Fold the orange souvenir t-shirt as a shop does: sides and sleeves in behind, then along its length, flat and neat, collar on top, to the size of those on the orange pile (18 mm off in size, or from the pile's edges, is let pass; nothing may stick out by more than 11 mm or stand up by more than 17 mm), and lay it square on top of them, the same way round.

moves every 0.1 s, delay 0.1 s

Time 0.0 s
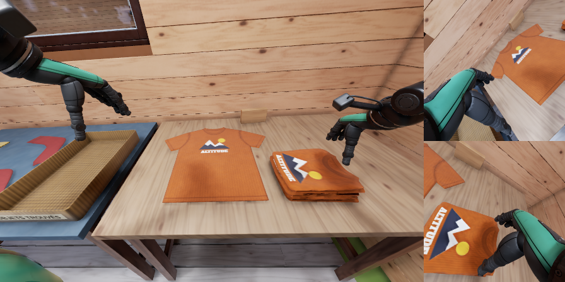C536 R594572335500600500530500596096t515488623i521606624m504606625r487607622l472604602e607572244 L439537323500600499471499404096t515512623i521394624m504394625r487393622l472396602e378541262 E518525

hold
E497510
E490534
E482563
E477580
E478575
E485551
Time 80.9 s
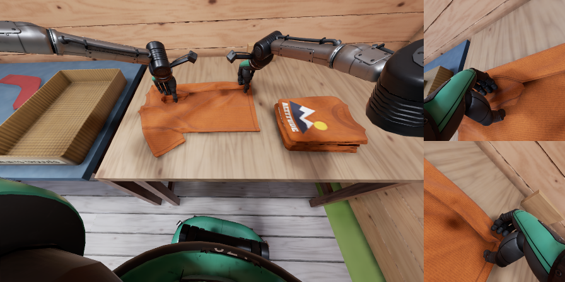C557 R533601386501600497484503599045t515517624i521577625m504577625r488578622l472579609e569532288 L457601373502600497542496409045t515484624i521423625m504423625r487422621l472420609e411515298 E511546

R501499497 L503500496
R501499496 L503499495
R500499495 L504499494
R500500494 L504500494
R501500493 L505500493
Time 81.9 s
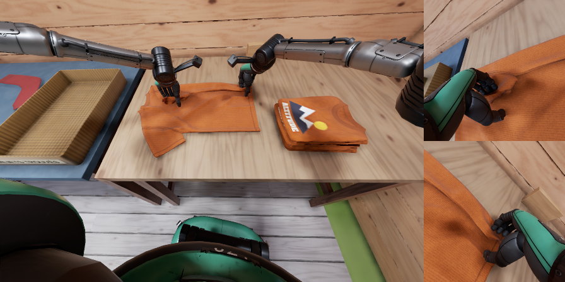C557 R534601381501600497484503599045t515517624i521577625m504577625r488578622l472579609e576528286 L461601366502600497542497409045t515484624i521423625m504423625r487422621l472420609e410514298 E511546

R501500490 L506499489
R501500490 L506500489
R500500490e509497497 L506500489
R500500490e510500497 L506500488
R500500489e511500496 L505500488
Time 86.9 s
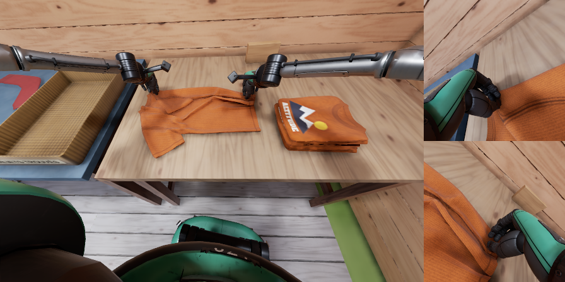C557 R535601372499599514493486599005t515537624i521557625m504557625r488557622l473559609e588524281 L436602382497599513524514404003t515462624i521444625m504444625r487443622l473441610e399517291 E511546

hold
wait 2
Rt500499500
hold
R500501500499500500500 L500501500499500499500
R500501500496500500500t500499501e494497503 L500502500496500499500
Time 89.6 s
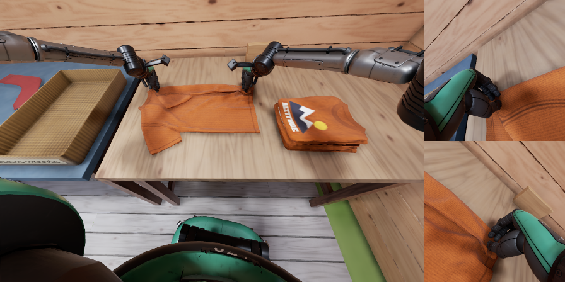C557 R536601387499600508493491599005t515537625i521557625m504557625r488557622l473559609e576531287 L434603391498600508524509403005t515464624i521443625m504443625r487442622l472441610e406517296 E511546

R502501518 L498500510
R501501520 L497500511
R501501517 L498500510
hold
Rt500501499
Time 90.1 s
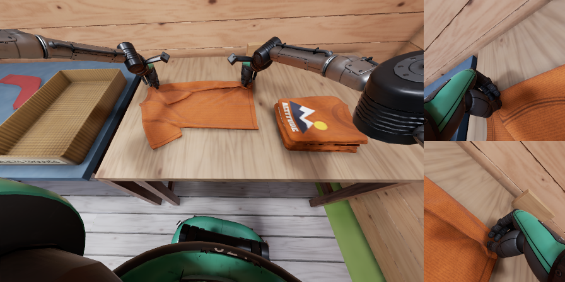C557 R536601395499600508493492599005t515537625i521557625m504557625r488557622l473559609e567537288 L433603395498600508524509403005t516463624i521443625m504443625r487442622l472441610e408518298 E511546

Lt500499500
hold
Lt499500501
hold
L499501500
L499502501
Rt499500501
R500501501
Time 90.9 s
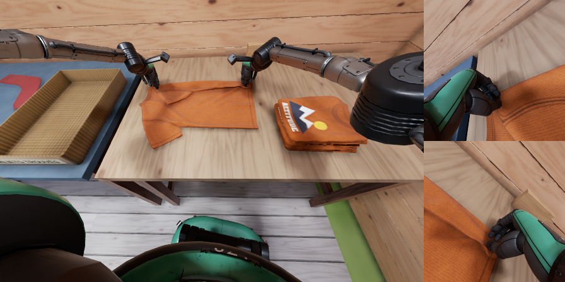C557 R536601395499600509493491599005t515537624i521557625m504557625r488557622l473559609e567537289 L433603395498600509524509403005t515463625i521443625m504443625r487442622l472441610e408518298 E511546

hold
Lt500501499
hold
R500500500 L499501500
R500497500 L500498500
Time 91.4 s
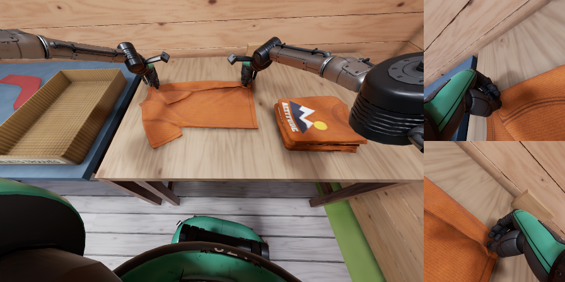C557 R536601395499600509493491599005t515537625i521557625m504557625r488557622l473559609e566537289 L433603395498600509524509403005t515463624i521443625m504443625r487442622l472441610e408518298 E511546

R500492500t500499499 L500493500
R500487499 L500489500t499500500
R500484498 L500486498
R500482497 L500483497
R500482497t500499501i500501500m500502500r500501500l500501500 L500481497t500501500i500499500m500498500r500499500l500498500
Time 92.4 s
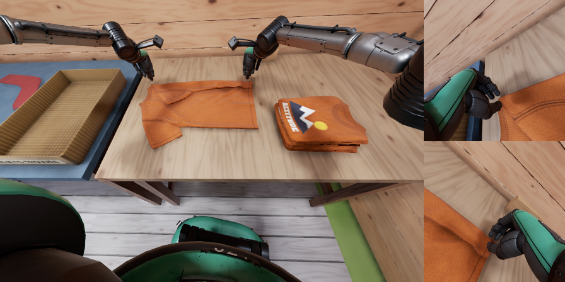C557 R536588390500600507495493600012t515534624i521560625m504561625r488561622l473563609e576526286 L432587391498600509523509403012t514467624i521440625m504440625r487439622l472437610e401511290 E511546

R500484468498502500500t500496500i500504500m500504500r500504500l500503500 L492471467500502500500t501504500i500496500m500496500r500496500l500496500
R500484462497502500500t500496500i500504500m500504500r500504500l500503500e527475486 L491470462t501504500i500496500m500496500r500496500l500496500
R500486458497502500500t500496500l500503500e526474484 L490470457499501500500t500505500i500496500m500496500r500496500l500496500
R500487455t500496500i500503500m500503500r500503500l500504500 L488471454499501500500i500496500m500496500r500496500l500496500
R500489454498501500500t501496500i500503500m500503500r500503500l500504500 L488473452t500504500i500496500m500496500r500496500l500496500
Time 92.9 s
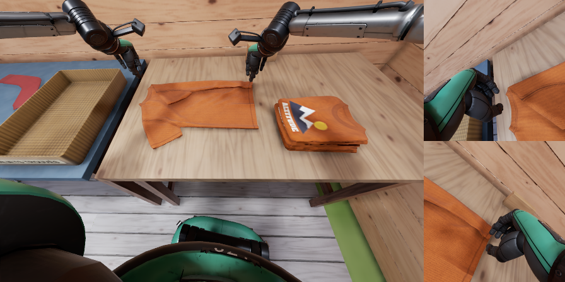C557 R536580372500600504499496600022t514529624i521565625m504565625r488566622l473568609e590514279 L428572373498600509521510403025t515473624i521433625m504433625r487433622l472431610e385513272 E511546

R500490454497502500500t501496500i500503500m500504500r500503500l500504500 L489474452499501500500t500503500
R499493455i500503500r500503500l500503500e520487483 L489476453t500504500i500496500m500496500r500496500l501496500
R499495458497501500500t500497500i500503500m500503500r500503500 L490478457499501500500
R500495463498501500500i500503500r500503500l500502500 L490480462t500503500i500497500m500497500l500497500
R500498468498501500500t500498500m500502500 L492485467r500499500
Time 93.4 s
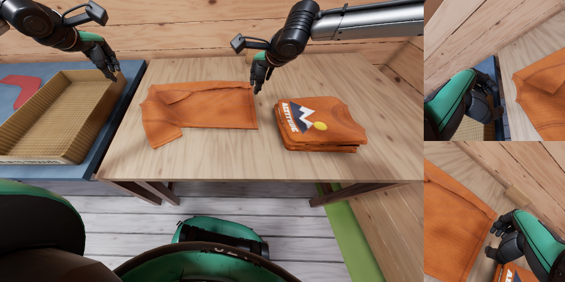C557 R536577351500600502501498600031t515524624i521570625m504570625r488571622l473572609e600509270 L423560351499600510519510402035t515478624i521428625m504428625r487427622l473426610e377537256 E511546

R500498477e508493490 L493489475
R500499488 L496494487
L498498496
R500500500499500500500
hold
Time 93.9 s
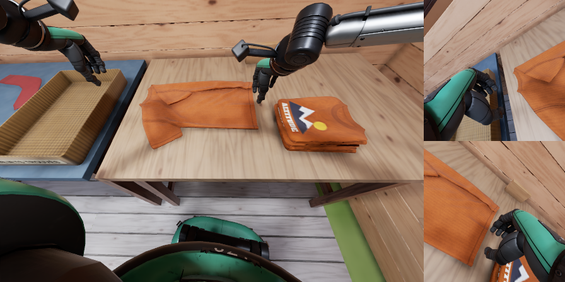C557 R536576343500600501502499600034t515522624i521571625m504572626r488572622l473574609e602507267 L421556342499600509519509402037t515479624i521427625m504427625r487427622l472425610e377544253 E511546

hold
R501500499 L502500500500501500500 B500500501
R504500499500501500500 L504500502 B500500503
R507500498 L507500504500502500500 B500501506
R510499498500502500500 L510499505500502500500 B499501509
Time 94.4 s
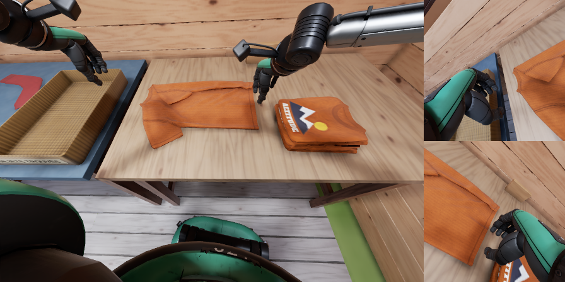C557 R537576342500600500503500600034t515522624i521571625m504572626r488572622l473574609e603507267 L423557343499600509518509402037t515479624i521427625m504427625r487427622l472425610e377542254 E511546

R513499497500503500500 L513499506500502500500 B499502512
R516499495500503500500 L516499508500503500500 B499502515
R519500494500503500500 L519499509500504500500 B500502517
R520500494500504500500 L521500510500504500500 B499502519
R522500494500505500500 L523500510500504500500 B499502521
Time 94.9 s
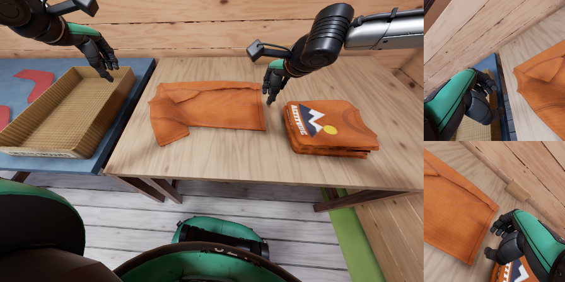C557 R545576340500600500508500600034t515522624i521571625m504572626r488572622l473574609e608508262 L431556347499600508512509401037t515479624i521427625m504427625r487427622l472424610e377530258 E511546

R524499492500505500500e512500485 L525500510500505500500e507470514 B499503523
R524499491500505499500e512499484 L526499510501505500500 B499503524
R525500491500505499500e513502483 L528500511500505499500 B499503524
R525499491500505500500e513502482 L528498511500505499500 B499503525
R527501489499505500500 L529500510500505500500 B499503525
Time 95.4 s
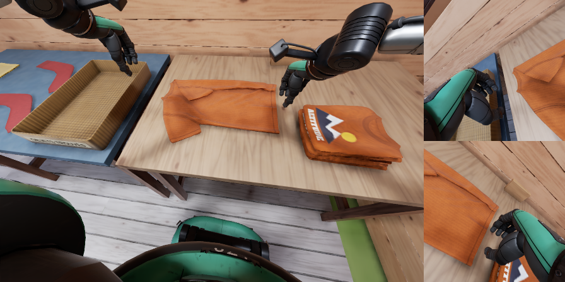C557 R558575336500600501517499599034t515522624i521571625m504572626r488572622l473574609e615509253 L444556352500600508504508400037t515479624i521427625m504427625r487427622l472424610e382514266 E511546

R526499489499505500500 L530499509501505500500 B499503525
R524500489500505500500 L528500508501505499500 B499503524
R523500489500505500500 L527499507500505499500 B499503524
R522500489500505500500 L525499507500505500500 B498502523
R520499490500504500500 L524499506500505500500 B499502521
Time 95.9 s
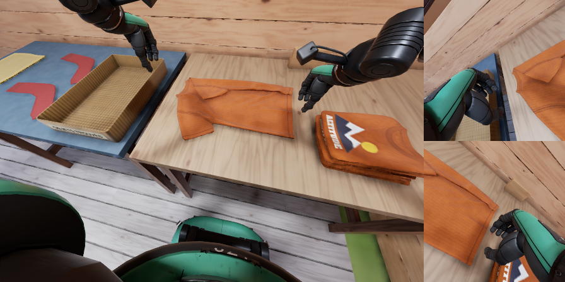C557 R570576330500600500525500597034t515522624i521571625m504572626r488572622l473574609e621512244 L458556357500600508495508400037t515479624i521427625m504427625r487427622l472424610e391502273 E511546

R518500490500503500500 L522499505501504500500 B499502518
R516500491499503500500 L520499504501503500500 B500502516
R513500493499503499500 L516501504500503500500 B499502514
R511499494500503499500 L513500503 B499502512
R508500495 L509500502500502499500 B499501509
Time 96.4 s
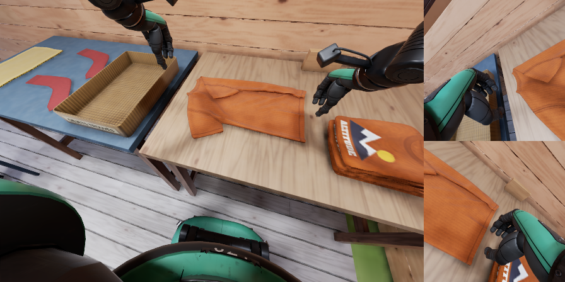C557 R577576326500600500530500595034t515522624i521571625m504572626r488572622l473574609e624515237 L467556359501600508490508401037t515479624i521427625m504427625r487427622l472424610e397498278 E511546

R505499496500501500500 L506499500 B500500506
L504499500
R501500500
hold
hold
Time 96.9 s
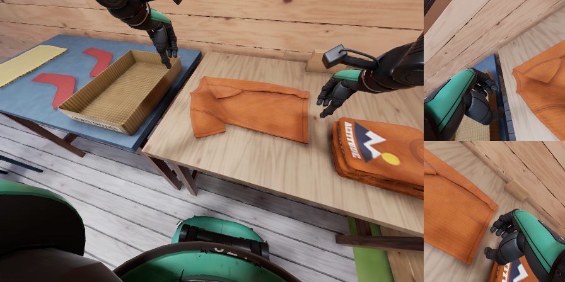C557 R579576325500600500531500595034t515522624i521571625m504572626r488572622l473574609e625516236 L469556359502600509489509401037t515479624i521427625m504427625r487427622l472424610e398497279 E511546

hold
hold
L498499500
L494499501500498500500
L488498501501497500500
L483496502501496500500e494499492
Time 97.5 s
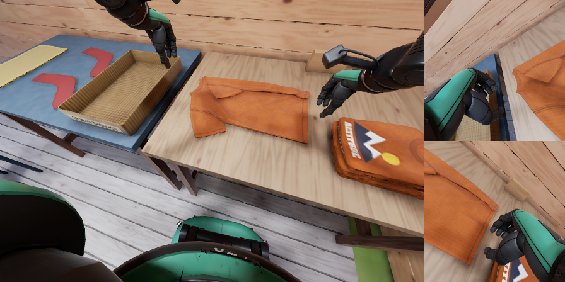C557 R579576325500600500531500595034t515522624i521571625m504572626r488572622l473574609e625516236 L468556360501600509490509401037t515479624i521427625m504427625r487427622l472424610e397498278 E511546

L478495502501494500500e493498489
L474495501501493500500e492498487
L469496500501492499500e489502485
L466496500501491499500e487503483
L463497499500490498500e487505483
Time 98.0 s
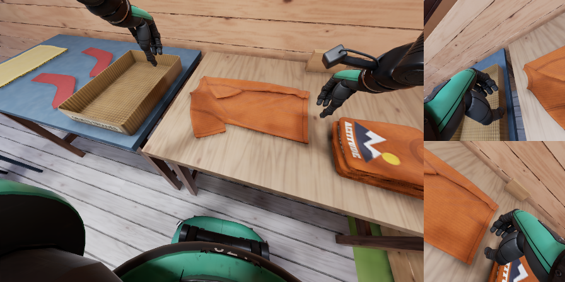C557 R579576325500600500531500595034t515522624i521571625m504572626r488572622l473574609e625516236 L455554360501599511501511401037t515479624i521427625m504427625r487427622l472424610e391498271 E511546

L462498497500489498500e486507481
L462499496500489497500e485509480
L463503494500489496500e485512480
L465505492499489494500e485515480
L469509490498489494500e485519482
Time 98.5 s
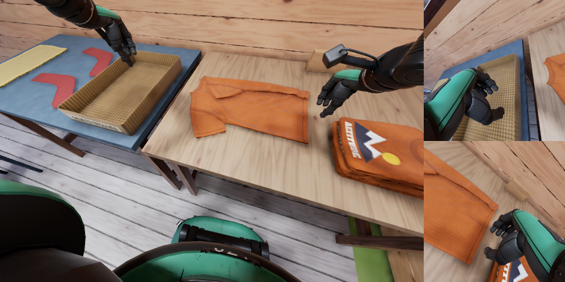C557 R579575325500600500531500595034t515522624i521571625m504572626r488572622l473574609e625516236 L437554359505599512520510403037t515479624i521427625m504427625r487427622l472424610e384504261 E511546

L475511490498491493500e486522484
L481514490498492492500e488523486
L489517490497493491500e490526490
L497519490496495491500e492529495
L506519491496497491500e494530499
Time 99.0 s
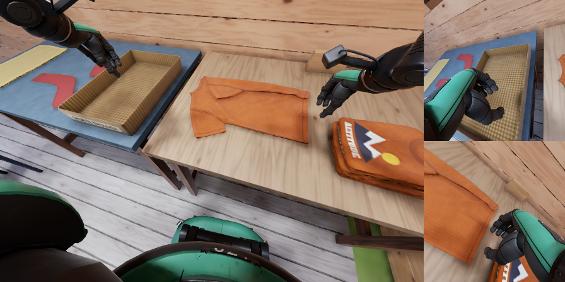C557 R579576325500600500531500595034t515522624i521571625m504572626r488572622l473574609e625516236 L428561354518598509535502406037t515479624i521427625m504427625r487427622l472424610e378517255 E511546

L515519492496499491500e496530503
L523519493496501491500e498531508
L531516494496503492500
L538514494497505493500e503527517
L543511493497506494500e507522521
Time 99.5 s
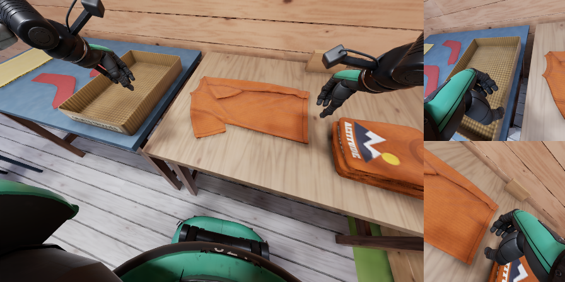C557 R579576325500600500531500595034t515522624i521571625m504572626r488572622l473574609e625516236 L439570350533594502534491406037t515479624i521427625m504427625r487427622l472424610e378532259 E511546

L547507493498508495500e509517523
L549504492498509497500e511513526
L549503491499510499500e513509527
L548500490500511501500e515504528
L545498488500511503500e516499528
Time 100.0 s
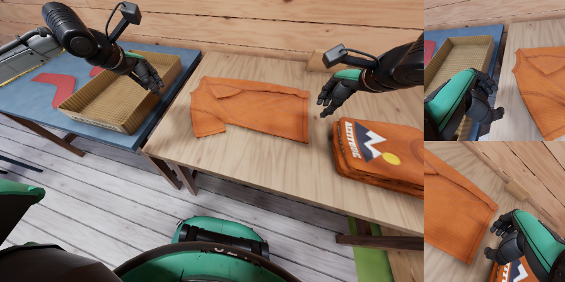C557 R579576325500600500531500595034t515522624i521571625m504572626r488572622l473574609e625515236 L463573345537593494519486403037t515479624i521427625m504427625r487427622l472424610e383538272 E511546

L541498487501510504500e515495526
L537497487502510505500e517490525
L533498487502510507500e516487523
L528497488503509508500e516484521
L523498489503508508500e515483518
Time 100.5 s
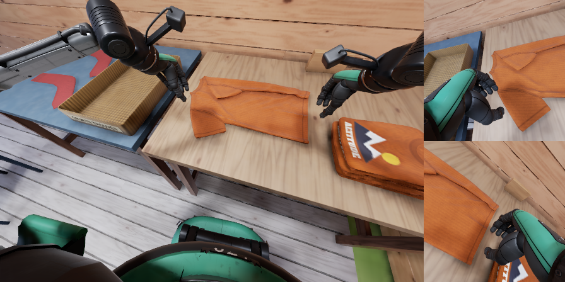C557 R579576326500600500531500595034t515522624i521571625m504572626r488572622l473574609e625516236 L481572339527596490502489401037t515479624i521427625m504427625r487427622l472424610e391533285 E511546

L518498490503507508500e514482515
L514498491504506509500e513482513
L510499493504505509500e513482511
L507499494504504508500e511482508
L505498496503503507500e509482506
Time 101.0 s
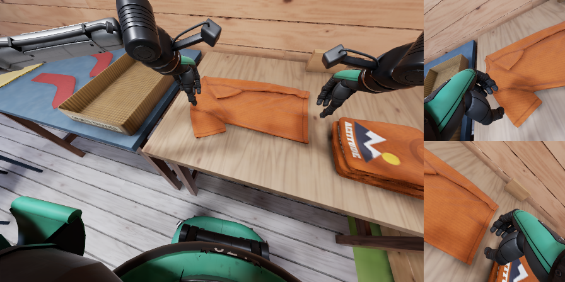C557 R579576325500600500531500595034t515522624i521571625m504572626r488572622l473574609e625515236 L488571335511599495493495400037t515479624i521427625m504427625r487427622l472424610e398524291 E511546

L503499496503502506500e509485505
L502499498503502506500e507488504
L501499499503501505500
L500499499502501503500e503492501
hold
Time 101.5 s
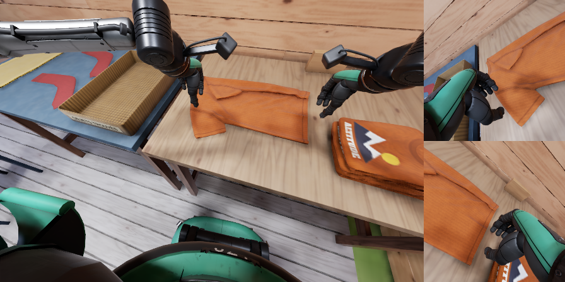C557 R579576326500600500531500595034t515522624i521571625m504572626r488572622l473574609e625516236 L489571334501600500490500401037t515479624i521427625m504427625r487427622l472424610e401518293 E511546

L500499499500501501500
hold
hold
hold
hold
R499502499 L500504500500499500500
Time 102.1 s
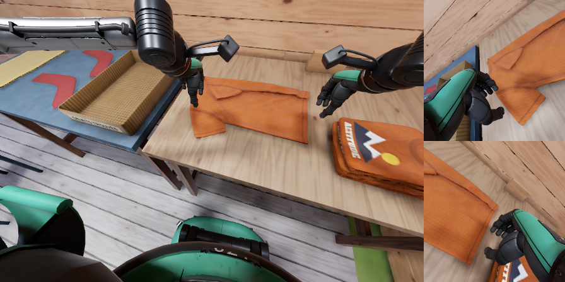C557 R579576325500600500531500595034t515522624i521571625m504572626r488572622l473574609e625516236 L489571334500600500489500401037t515479624i521427625m504427625r487427622l472424610e401517293 E511546

R498505498 L500508499
R497509497 L500512498
R497511496 L500513497501499500500
R497512495 L500516497
R497514495501500500500 L501518497
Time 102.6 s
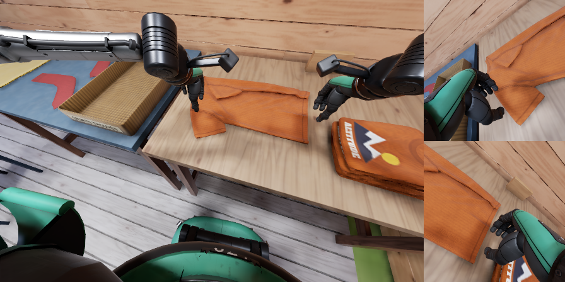C557 R577580324500600500531500595034t515522624i521571625m504572626r488572622l473574609e625517236 L489577333500600501490501400037t515479624i521427625m504427625r487427622l472424610e402520294 E511546

R496515495 L501520497500499500500
R496517496 L501522497500498500500
R496517496 L500522497e502505503
R497518496 L500522497501498499500
R497518496501500500500e501512501 L500521498
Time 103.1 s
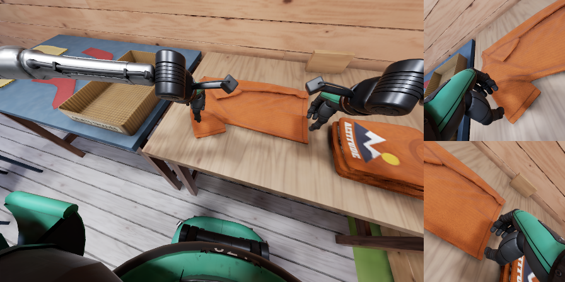C557 R576589322500600501531499595034t515522624i521571625m504572626r488572622l473574609e625520237 L489588332500600501493501400037t515479624i521427625m504427625r487427622l472424610e403523295 E511546

R498518496 L501522498501499500500
R499518497 L501520499
R500516499 L501519499500499500500
R500516499 L500517499e504504503
R499514499 L500516499
